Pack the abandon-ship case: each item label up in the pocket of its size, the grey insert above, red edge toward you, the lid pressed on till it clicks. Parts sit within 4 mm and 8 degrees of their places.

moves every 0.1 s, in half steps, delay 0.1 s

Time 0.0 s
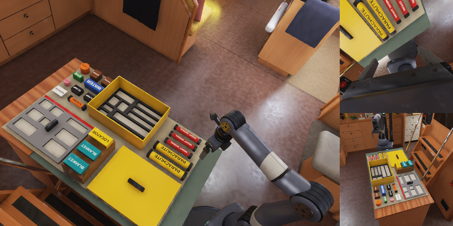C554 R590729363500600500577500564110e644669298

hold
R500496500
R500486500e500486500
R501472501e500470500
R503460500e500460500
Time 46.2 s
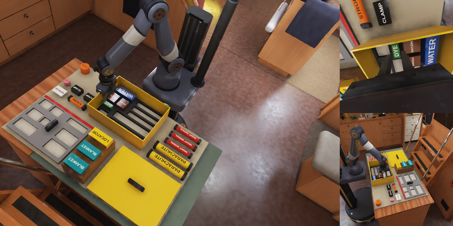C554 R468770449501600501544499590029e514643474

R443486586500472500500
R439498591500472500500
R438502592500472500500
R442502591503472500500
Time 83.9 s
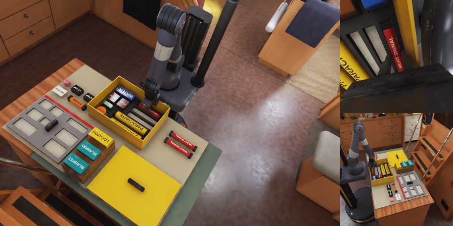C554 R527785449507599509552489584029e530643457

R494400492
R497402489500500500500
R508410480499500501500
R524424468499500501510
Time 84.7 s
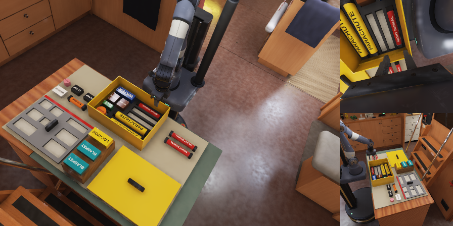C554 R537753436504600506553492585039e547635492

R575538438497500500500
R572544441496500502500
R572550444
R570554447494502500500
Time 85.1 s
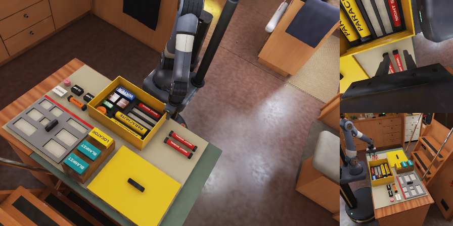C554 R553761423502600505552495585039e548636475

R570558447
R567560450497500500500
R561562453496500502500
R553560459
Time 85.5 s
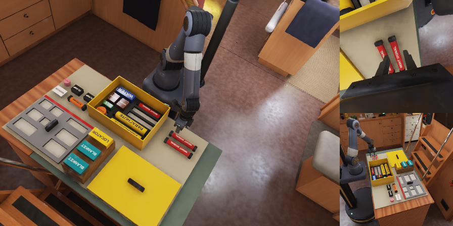C554 R566772413501600503553497585039e555642456

R538546473496500499500
R521530486
R507516495
R501506499
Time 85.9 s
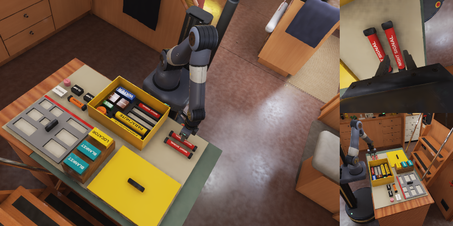C554 R575783406500600501553499585039e562649444

hold
hold
R499512501
R499526501
R499534501
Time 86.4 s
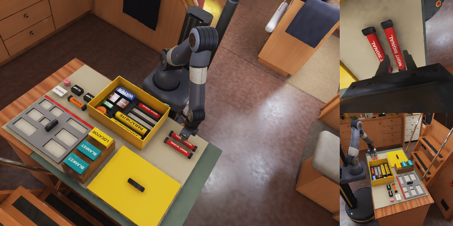C554 R575784406501600500553499585039e563650443

R499534501
R499526501
R499516501500500500480
R499508501
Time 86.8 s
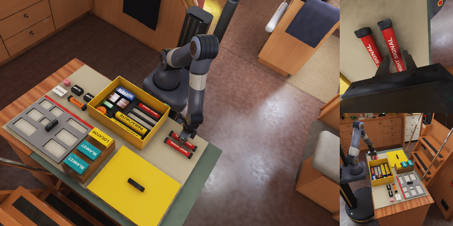C554 R575791406501600501553499585039e565654437

hold
R499500501
hold
hold
R499500501500500500493
R499500501500500500504
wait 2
R499478501
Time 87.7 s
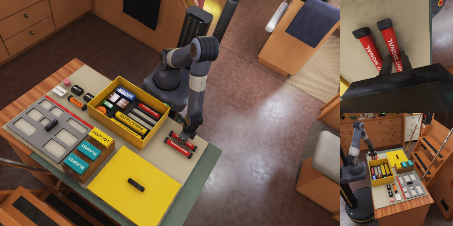C554 R575792406500600501553499585025e565655436

R499452501
R497424503
R493404507
R477398517
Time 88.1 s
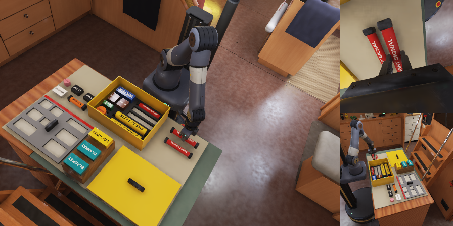C554 R575780406500600501553499585025e563649444

R459406527
R440428540
R424446548
R413466554
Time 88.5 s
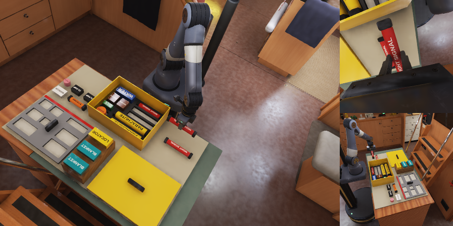C554 R565762413501600500553499585025e554639464

R408480557
R405492560
R408498560
R408502560
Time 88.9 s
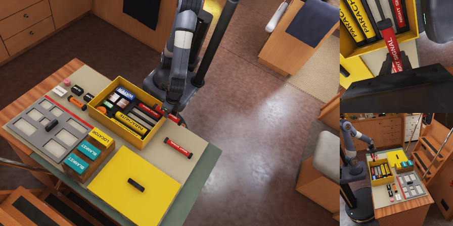C554 R547758424501600500553499585025e547635479

R407506558
R413514554
R427526545
R451548531
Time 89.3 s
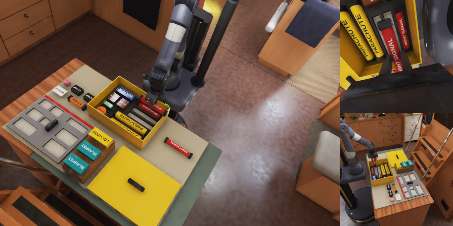C554 R526760437502600500553499585025e545635485

R477568514
R492584503
R499588501
R499570501
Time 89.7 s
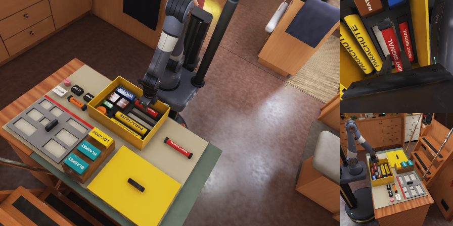C554 R522776440501600501553499585025e537638470

R500544503
R500520503
hold
hold
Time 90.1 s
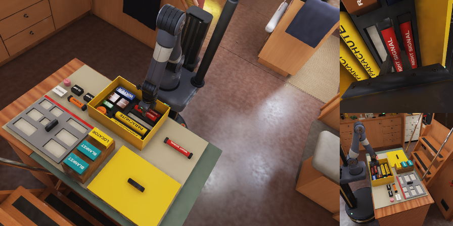C554 R522785440501600501553499585025e530643456

hold
R500500500
R500506500
R500510500
R500508500
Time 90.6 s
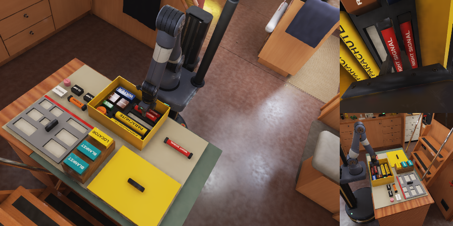C554 R522786440501600501553499585025e529644455

R500508500
R499508501
R499508501
R499508501
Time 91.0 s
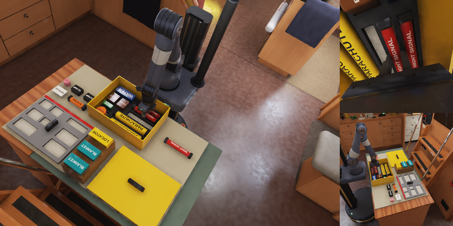C554 R522788440501600501553499585025e528646452

R500508500
R500506500
R500504503
R500502503
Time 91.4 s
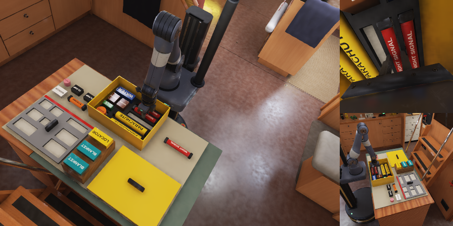C554 R522789440501600501553499585025e527647450

hold
hold
R500500500500498500510
R500500500500498500504
R499500499499500501500
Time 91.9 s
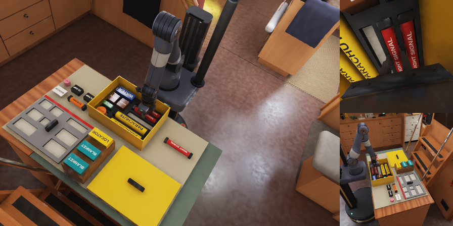C554 R522790440501600501553499585025e526647450

hold
hold
hold
R499480501
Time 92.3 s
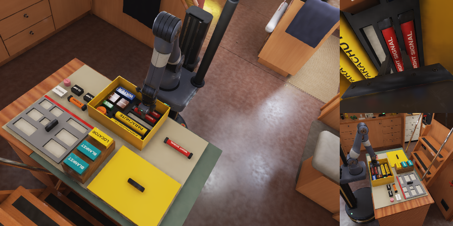C554 R522790440500600500553500585029e527647450

R500454500
R507428495
R518412486
R535416470
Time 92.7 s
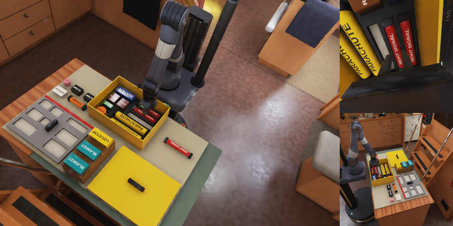C554 R523778439500600500553500585029e533641461

R552434452500500500510
R564454439
R570474432
R574492427
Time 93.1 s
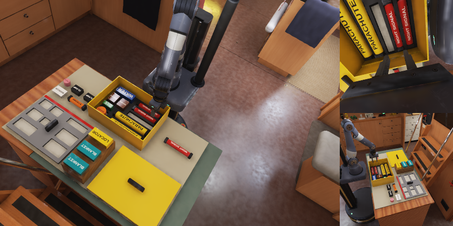C554 R534765428499600500553500585039e543636475

R576506428
R577518427500500497500
R574526427
R573536429
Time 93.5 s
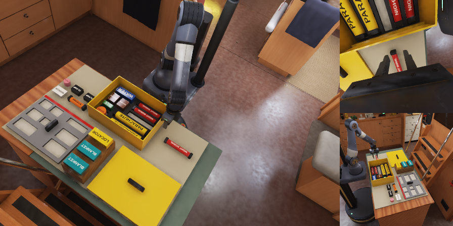C554 R549766414499600501553500585039e548639463

R570544434
R561552442
R549556452
R531548469
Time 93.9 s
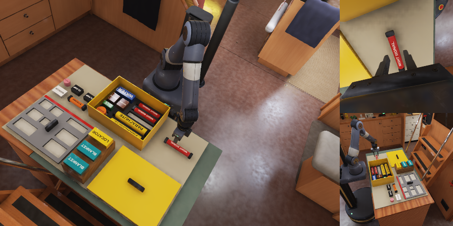C554 R565777398499600501553499585039e555647446

R515536487
R504518496
hold
hold
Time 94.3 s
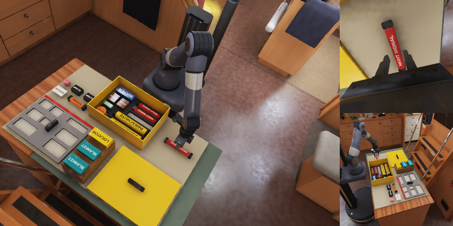C554 R568783395500600501553499585039e559652438

hold
R499512501
R499526501
R499534501
R499532504
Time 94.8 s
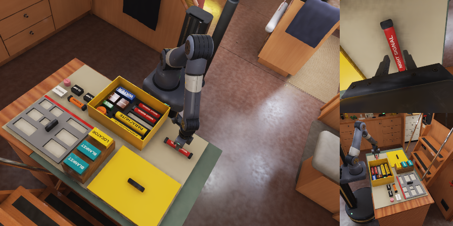C554 R568787395500600501553499585039e559654436

R499526501
R499516501500500500480
R499508501
hold
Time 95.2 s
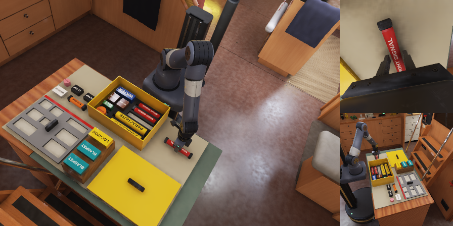C554 R568792395500600501553499585032e560658432

R499500501
hold
hold
R499500501500500500493
R499500501500500500504
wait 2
R499478501
R499452501
R497424503
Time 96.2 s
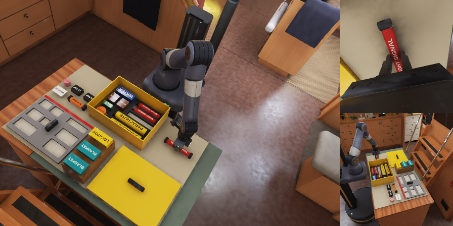C554 R568791395500600501553499585025e560657433

R493404507
R478398518
R460406529
R441426541
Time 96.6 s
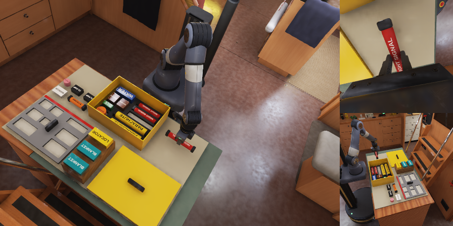C554 R566772396500600500553500585025e556646447

R425448550
R415466558
R412480561
R410492564
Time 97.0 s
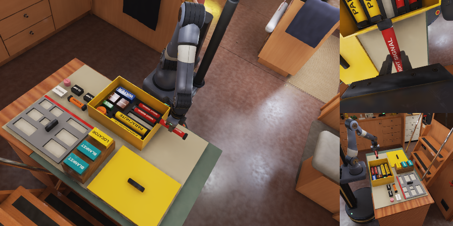C554 R551759407501600500553499585025e548639464

R410498564
R408502562
R409506561
R416514556
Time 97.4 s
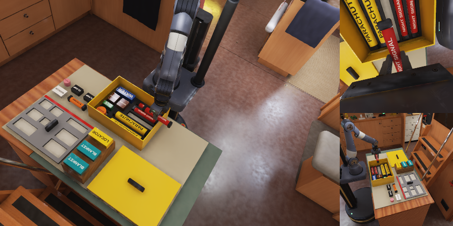C554 R531758420501600500553499585025e544636475

R429526549
R453548531
R477570517
R490584505
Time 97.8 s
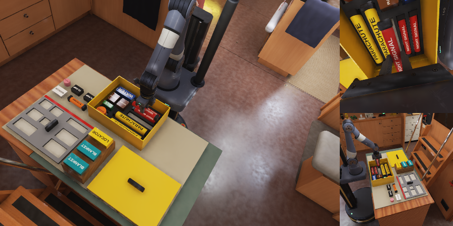C554 R517764430501600500553499585025e539637474

R497588503
R499568501
R500544503
R501518501
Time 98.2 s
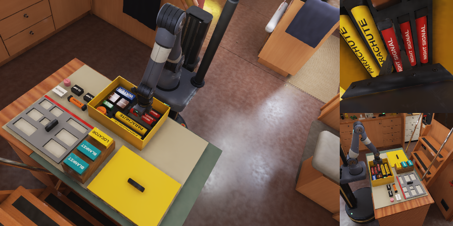C554 R516782431500600501553499585025e529644456

R500504500
hold
hold
hold
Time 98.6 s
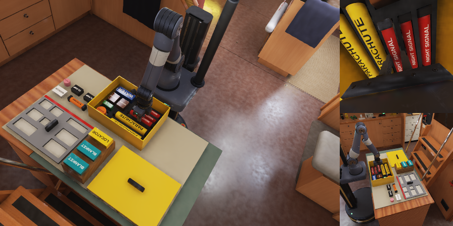C554 R516785431500600501553499585025e528645453

R500504503
R500508503
R499510501
R500508500
R500508500
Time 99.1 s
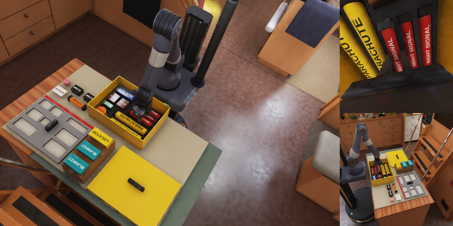C554 R516786431500600501553499585025e527646451

R499508501
R499508501
R501506501
R501506501
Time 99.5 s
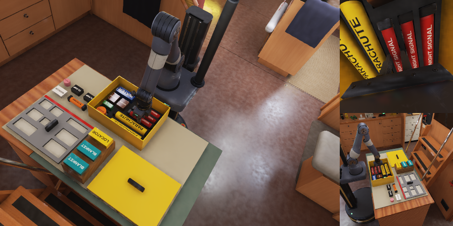C554 R516788431500600501553499585025e525648449

R500508503
hold
hold
R500500500500500500510
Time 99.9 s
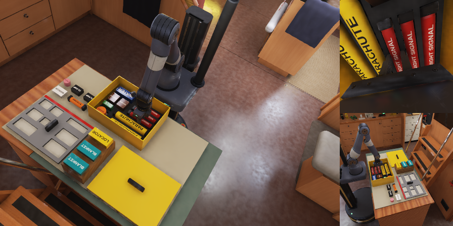C554 R516790431500600501553499585025e525649448

R500500500501500501504
hold
hold
hold
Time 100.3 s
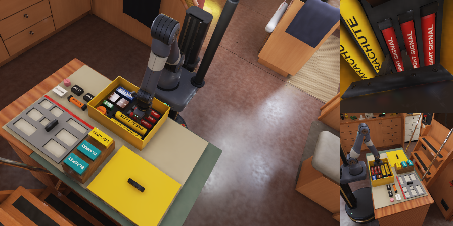C554 R516790431500600501553499585029e525649447

hold
R499480501
R499456501500498500500
R496428502500490500500
R487412499500480500500
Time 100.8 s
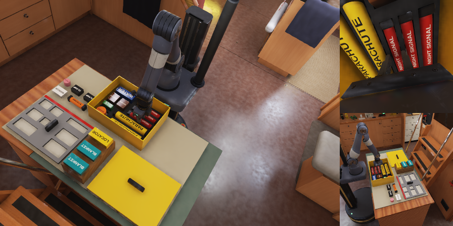C554 R516785431500600501552499585029e527646452

R466414493500472500500
R443424489500468500507
R424442485501466499500
R410460483500464500500
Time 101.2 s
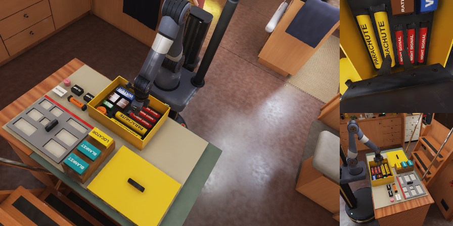C554 R509767429499600501535500594034e534638469

R403476482500464500500
R403488482500466500500
R403496479501466501500
R403498479501466501500
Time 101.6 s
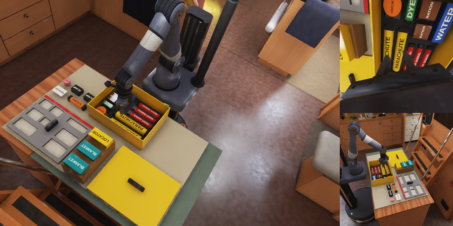C554 R491761426500600500512500599036e526640468

R400500479500466500500
R403500482499466501500
R403500482499466501500
R401500481500466500500
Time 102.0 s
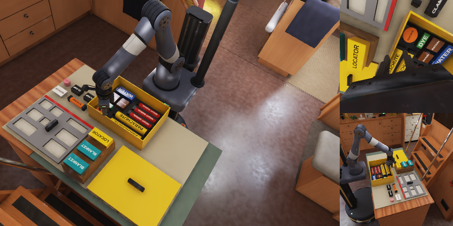C554 R467761421500600500483500598036e514646462

R401500481500466500500
R400500482499466501500
R403502482500466503500
R406506482501466501500
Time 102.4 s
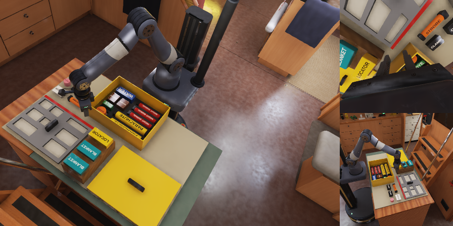C554 R445761417501600500458500591036e501655457

R406512482500466500500
R407518483499468501500
R407528483499466501500
R416538483500466500500
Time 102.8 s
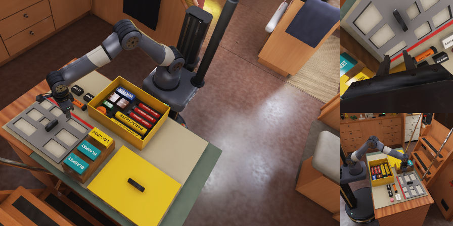C554 R423764412501600501436500576036e487669453

R429552486500468500500
R447560490499472501500
R470552494499478501500
R489536498499486501500
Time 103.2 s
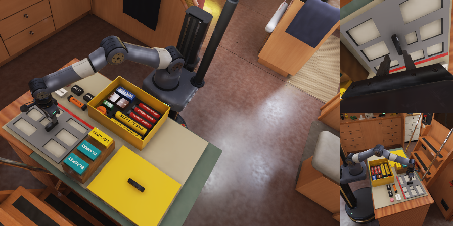C554 R407775409502600501419501558036e476688449

R499516499
hold
R501498501
hold
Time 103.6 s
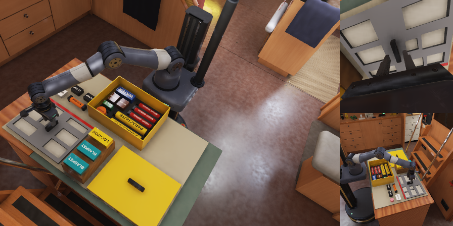C554 R406780409501600500415501553036e474692448

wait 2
R503498500
R504496501
hold
R501498501
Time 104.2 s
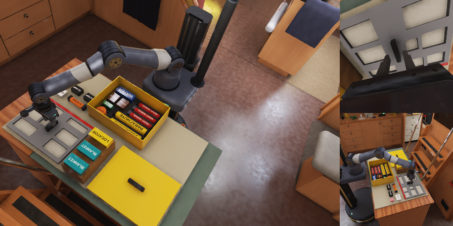C554 R406780409501600500415501553036e474692448

hold
hold
R501512501
R500528500500500503500
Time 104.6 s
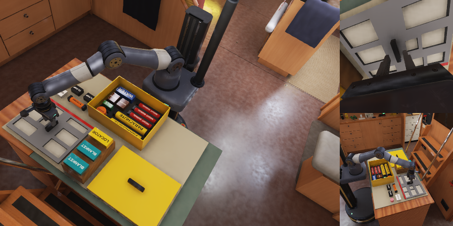C554 R406780409501600500415501553036e474692448

R501538499
R503536500
R503528503
R501518501500500500472
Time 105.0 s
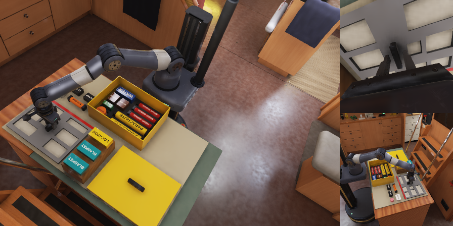C554 R406788409500600500415500553036e473695447

R501508501
R501504501
hold
hold
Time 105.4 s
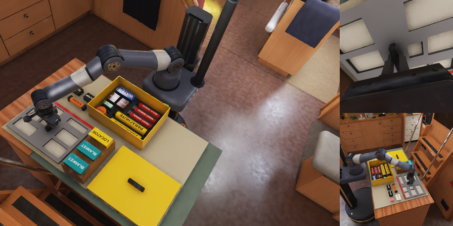C554 R406790409500600501415500553016e473697447

R501478501500500500500
R501454501
R503420500
R509398502
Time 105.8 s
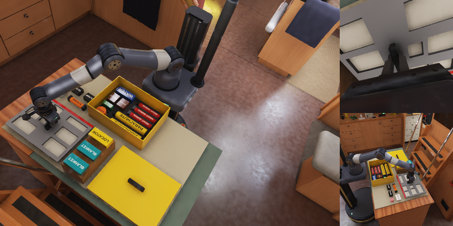C554 R406784409501600500415500553016e473695448

R523392507
R540404512
R562424518
R580442524
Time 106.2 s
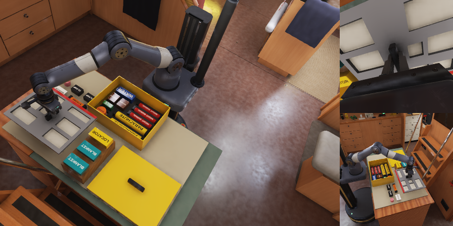C554 R412763410500600500415500553016e480680451

R593468528
R602484531
R601494532
R601496532
